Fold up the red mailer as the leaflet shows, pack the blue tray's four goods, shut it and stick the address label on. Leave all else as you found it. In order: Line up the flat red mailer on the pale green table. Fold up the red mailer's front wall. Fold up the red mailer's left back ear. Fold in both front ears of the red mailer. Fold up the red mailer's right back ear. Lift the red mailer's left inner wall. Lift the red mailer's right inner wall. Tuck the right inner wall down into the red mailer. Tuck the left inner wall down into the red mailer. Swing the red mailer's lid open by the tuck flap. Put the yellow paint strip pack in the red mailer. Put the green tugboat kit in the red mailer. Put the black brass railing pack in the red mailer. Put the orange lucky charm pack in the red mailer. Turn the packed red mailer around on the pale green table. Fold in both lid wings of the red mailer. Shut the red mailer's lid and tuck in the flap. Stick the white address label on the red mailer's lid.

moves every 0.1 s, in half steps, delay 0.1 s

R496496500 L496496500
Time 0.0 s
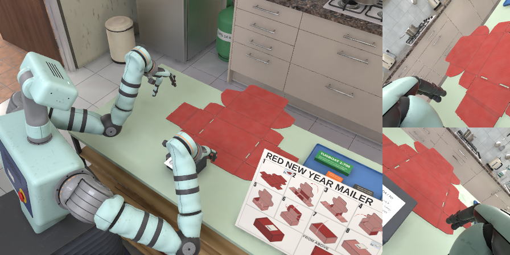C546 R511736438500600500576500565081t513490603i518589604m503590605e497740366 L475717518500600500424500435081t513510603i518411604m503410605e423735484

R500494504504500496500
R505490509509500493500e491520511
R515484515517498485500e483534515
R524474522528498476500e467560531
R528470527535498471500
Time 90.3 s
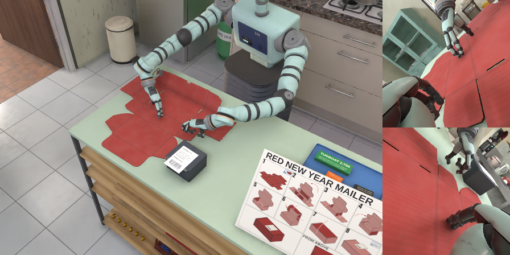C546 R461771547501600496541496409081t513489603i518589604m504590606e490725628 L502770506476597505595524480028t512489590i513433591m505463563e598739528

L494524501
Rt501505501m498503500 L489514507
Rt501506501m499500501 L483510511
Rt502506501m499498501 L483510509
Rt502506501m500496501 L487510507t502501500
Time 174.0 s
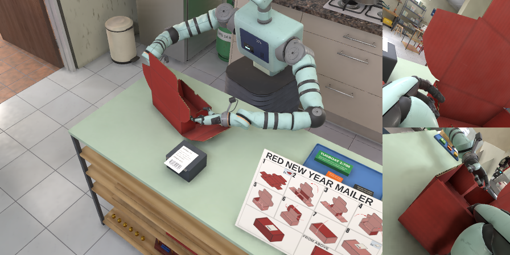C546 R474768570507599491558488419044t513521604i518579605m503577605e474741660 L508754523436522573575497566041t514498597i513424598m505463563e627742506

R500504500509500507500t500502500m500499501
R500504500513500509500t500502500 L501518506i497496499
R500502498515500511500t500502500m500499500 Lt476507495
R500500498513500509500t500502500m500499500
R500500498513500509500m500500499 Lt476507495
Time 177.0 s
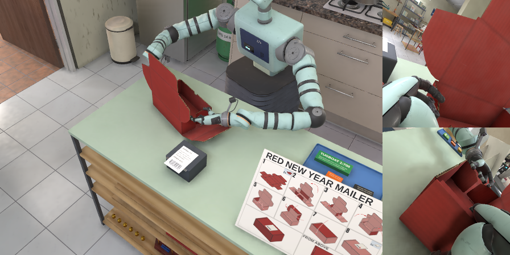C546 R474768571502600497558496419013t512525605i518550607m503551606e473739658 L508753523436522573575497566041t513498597i513425598m505463563e627742506

R500504500515498509500t503523491i498479492m500492496
R498502500515500511500t505535482i498471486m501487493
R496502502513500509500t505534478i496469482m501486492
R498502504509500507500
R496502504506500505500m500488494 Li497496500
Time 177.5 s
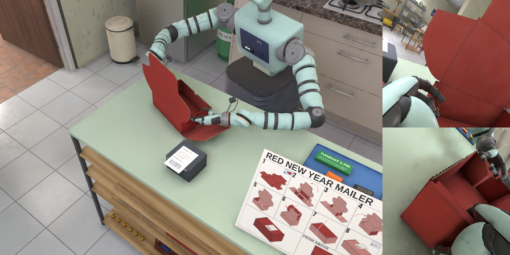C546 R474769570494599510558511419003t514532603i519548606m505549605e473734654 L508753522436522573575497566041t513497597i513425598m505463563e627742506

Rt505533479
Li497495500
hold
Rt504531480i497471483 L501518508t477507495
R496502504498500498500t503525486i497475487m498491495 L503502506496502500500
R496504504492500495500t502519491i498479491m498493497 L506482505492502499500t477507496i497493501
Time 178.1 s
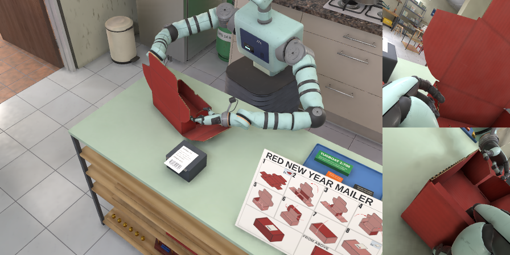C546 R474769570493599511558513419003t514532603i518548606m506549605e473734653 L508753522436522573575497566041t513497597i512425598m505463563e627742506

R496506504487500491500t502516493i498482492m499495498 L513462491478506494500t478508497i498492503
R495510506485500489500t501514494i498484493m500496498 L524454476465510489500t484507498i501499503
R497514506489500493500t502513495i499486494m500497499 L531456465455516488500t491504498i502503502
R500520504t502511496i501487495 L534462457449522485500t509499504i503504501
R498524502m500498499 L535470449449528485500t517495506
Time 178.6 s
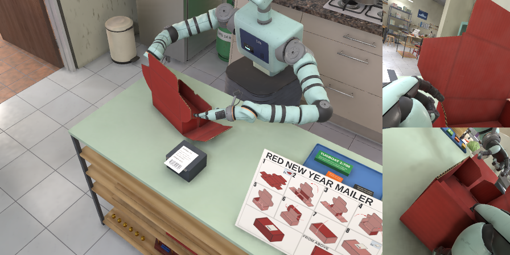C546 R474769570501600500558499419004t512531603i516547606m503548604e473738657 L514744515446548569581508558053t495507596i511419602m505463563e630731503

R498528502500500500500t502510497i500489496m500497499 L535476447453534490500t516494505i501501500
R498528504m500498499 L535480449458540496500t510496502i500501500
Rt501510497 L533486451462546501500
R498524504 L530492453465548507500t502499500
R498522502504500500500 L528498454467548511500
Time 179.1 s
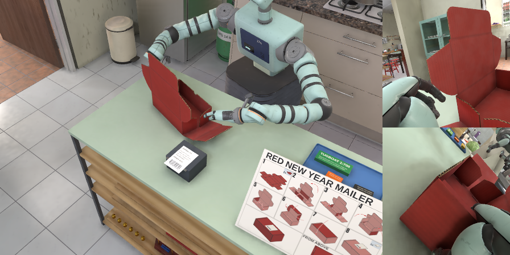C546 R474770570501600499558499419005t512529603i517546605m503547604e474739657 L526740501471577557596523519046t512500601i513421602m505463563e628728503

R500516502508500503500i500491496 L528500456468546517500
R500512502508500505500 L528502458470546521500
R500512502506500505500t502510497 L527506462472546526500e451524506
L529508464473544528500e447528507
L529512466473540530500e447522509
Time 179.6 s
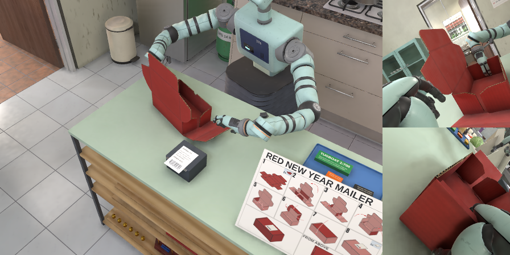C546 R475770570498600503558504418005t512529604i518545605m503547604e473737656 L534741488475586545586541469045t513500601i513421602m505463563e619732503

L527512468473538532500e445514509
L520510476478532526500e455500506
L513510485484524519500e468488501
L507504493491514509500
L502500500496504502500
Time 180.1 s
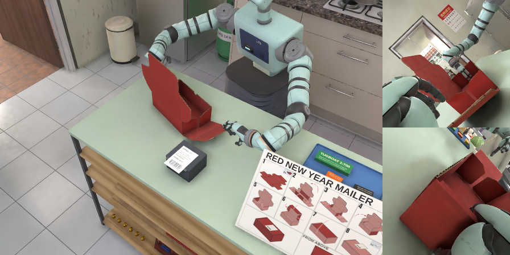C546 R475770570498600504558504418005t513529604i518545605m503547604e473737656 L540744480465586537560551438045t513500601i513421602m505463563e608735505

hold
hold
hold
Lt500501501i501499501m500500503
Lt500504502i502495502m499498516
Lt500508503i504492503m498480535
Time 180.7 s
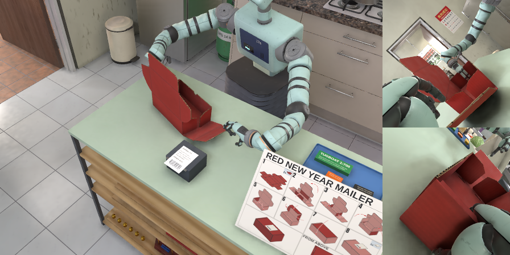C546 R475770570498600504558504418005t513529604i518545605m503547604e473737656 L540744480465587536559550437046t513500602i513420602m505464565e608734505

Lt501509502i504493502m498460537
Lt500505500i503496500m499451524
Lt500503499m500470508
Lm500482501
hold
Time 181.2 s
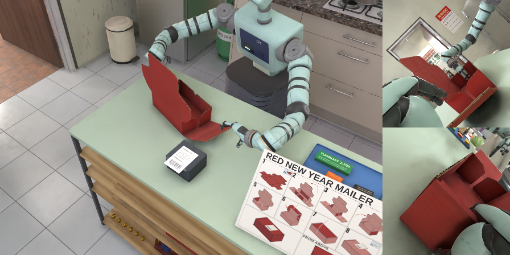C546 R475770570498600504558504418005t513529604i518545605m503547604e473737656 L540744480465587536559550437081t513510603i517414605m503415605e608734505

Lm500495500
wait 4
Rt501511497i499492498
hold
hold
hold
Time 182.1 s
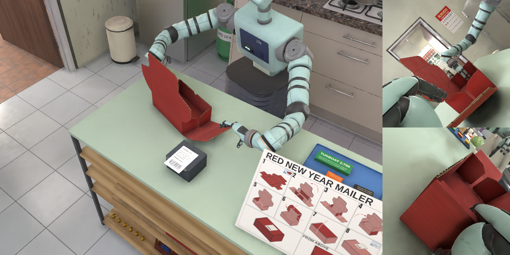C546 R475770570498600504558504418005t512529604i517546606m503547604e473737656 L540744480465587536559550437081t513511603i517414605m503411606e608734505

hold
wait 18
L504520502500498500500t500492502i500502501m500503500
Ri500491496m501500500 L510544503t500490502i500504501m500508500
L510566505500498500500t500491501i500504500m500510500
L503576506t500495500i500503500m500504500
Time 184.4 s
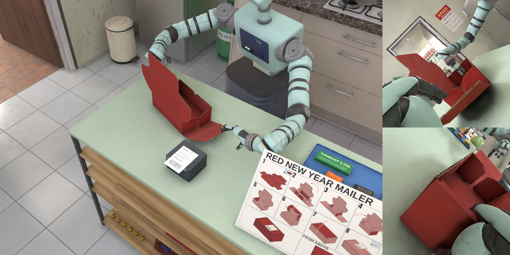C546 R475770570498600504558504418005t512529604i518545606m504547604e473737656 L541751480465587536560550438075t513503605i517416606m503416606e609738505

L493558515i500503500m500504500
L484528527i501500500m500501500
L479498534t500493501i500504501m500503500
L475474536t499500500i500501500m500501500
L473462538498500498500t500497500
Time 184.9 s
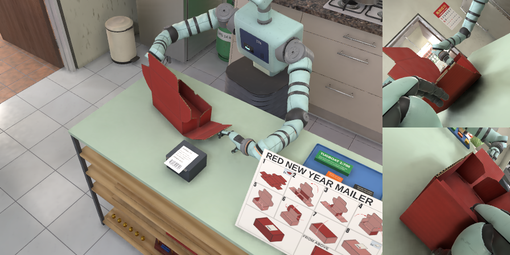C546 R475770570498600504558504418005t512529604i518545605m504547604e473737656 L538760486465587536560550438064t513497605i518420606m503421606e611746508

L470458542498500498500t500503499i500501499
L465456549495500493500t500502500
L459458557491500491500
L454462562
L452466564498502498500
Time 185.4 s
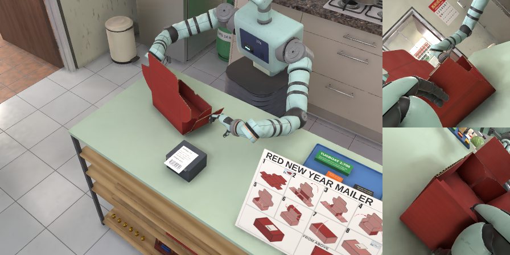C546 R475770570498600504558504418005t512529604i518545605m504547604e473737656 L528749499470590531563543435066t512500605i518422605m503421606e609746508

L452474564502504502500
L452484564504504504500
L452498564506502505500
L452512564506502505500i500499500e461530527
L457528558500502500500e463532529
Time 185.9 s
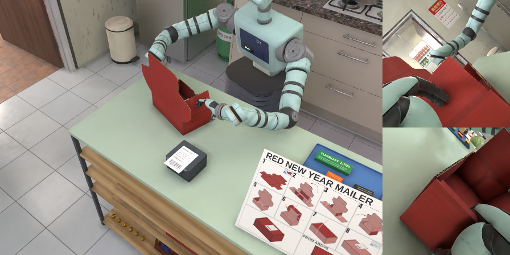C546 R475770570498600504558504418005t512529604i518545605m504547604e473737656 L515746516469589533561546435065t512500605i518423605m503422606e601748511

L464542549494502495500t500499500i501500500m500502500
L475552532485504487500t500497500i500502500m500501500
L484550517478506482500t501485500i500511500m500505500
L491538505479508484500t501473498i499518499m500509499
L496524500485508489500t501483499i500512499m500506499
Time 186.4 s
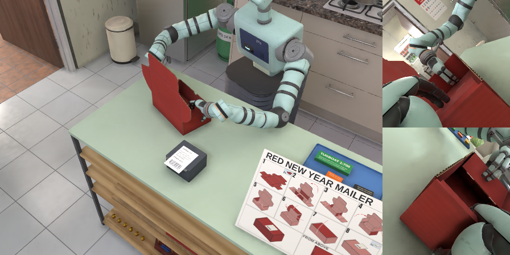C546 R474770570498600504558504418005t512529604i518546606m504548604e473737656 L508758525479595524561532428052t513491605i518429605m503425605e594752516

L500510500493506493500t499509499i500492500m500498500
Lt499514500i500487500m500495501
L498502502t499515499i500487499
Lt500506499i500493499
L500498500498500500500t500497500i500502500
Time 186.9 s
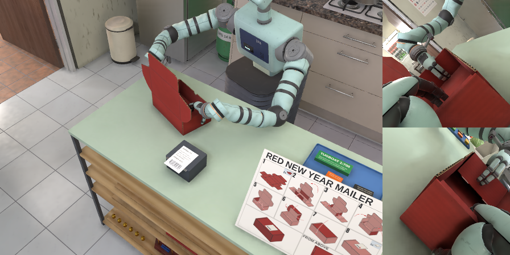C546 R474770570498600504558504418005t512529604i518546606m504548604e473737656 L508761525484597520560526424064t513499604i518421605m503424605e592750516

L502502500494500495500t500494501i500507501
Rt502511496 L502506496489502489500t500494501i500508501
L503510492479504484500t500495500i500506500
L503514490476504482500i500499500
L503512492481502486500i500499500
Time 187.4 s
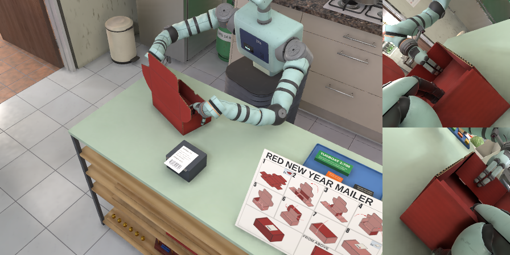C546 R474770570498600504558504418005t513529603i518546606m504548604e473737656 L509763523492599509560512421054t513492605i518426605m503424605e590747515

R500508502 L503510494489502491500t500497500
L500508498t500496500
L500506500t500496500
L502506500t500496500
L502506500t500497500
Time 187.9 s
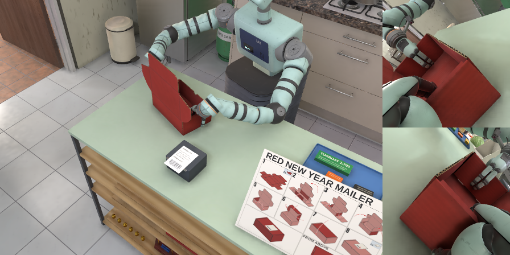C546 R474770570498600504558504418005t513529603i518546606m504548604e473737656 L509765522498600502559503419051t513488605i518424605m503424605e589745515

L500506500502500502500t500497500
L500506500t500497500
L502506500t500497500
L502506500502500500500t500497500
L502506498t500497500
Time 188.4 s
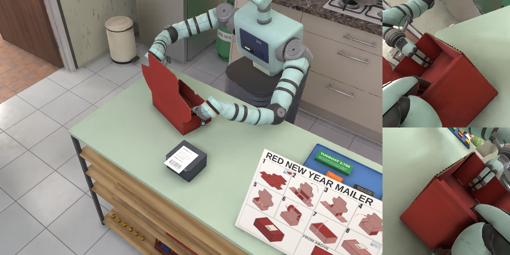C546 R474770570498600504558504418005t513529603i518546606m504548604e473737656 L509767522497600503559504420047t513484605i518424605m503424605e589746515

L502504498502500502500t500497500
L500504500504500504500t500497500
L500504500504500504500t500497500
L502502498504500502500t500497500
L502502498506500503500t500497500
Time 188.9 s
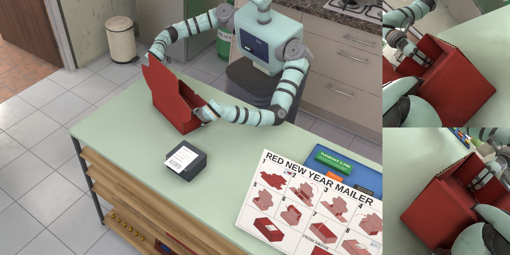C546 R474770570498600504558504418005t513529603i518546606m504548604e473737656 L509769522494600507559509420043t513479605i518424605m503424605e590748515

L502504498506500503500t500497500
L502504498504500502500t499497500
L502504498498500500500t499497500
L502504496494500495500
Rt503510497 L502504498491500493500t500498500
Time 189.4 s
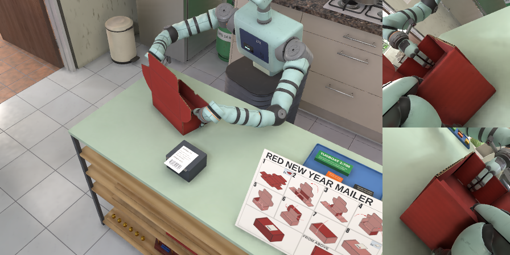C546 R474770570498600504558504418005t513529603i518546606m504548604e473737656 L509769522494600508559509420038t512475605i518424605m503424605e590748516

L502504498487500491500t500498500
L502502500487500489500t500497500
L500502500487500491500t500497500
L500502500485500491500t500497500
L500500502485500489500t500497500
